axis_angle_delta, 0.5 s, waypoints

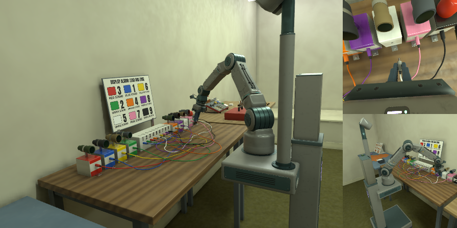R 588 -338 77, 34 -3 -94, -9 -100 0, 10. Base. Camera -230 1176 440, 55 -81 -18, -83 -55 -5

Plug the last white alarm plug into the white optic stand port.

position: 3.8 1.1 -2.4; rotation: 0.08 0.02 1.00 7.9; gripper: 0.0
base: 0.0 0.0 0.0
